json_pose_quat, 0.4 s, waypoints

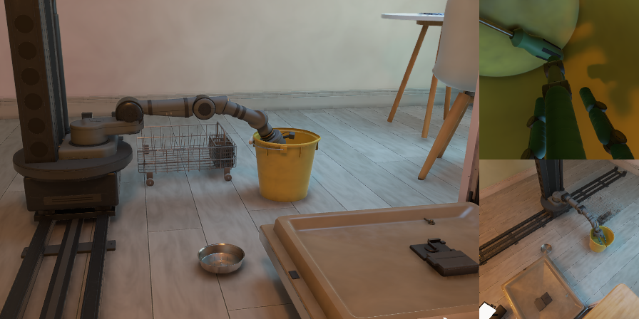R 896 76 98, 55 13 -82, -37 92 -11, 56. Base. Camera 261 -1894 808, 19 93 -31, 98 -20 1
{"arm": {"position": [0.896, 0.076, 0.098], "rotation": [0.297, -0.196, 0.935, 0.006], "gripper": 0.056}, "base": [0.000, 0.000, 0.000]}

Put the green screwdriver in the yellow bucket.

{"arm": {"position": [0.881, 0.075, 0.261], "rotation": [0.296, -0.196, 0.935, 0.005]}}
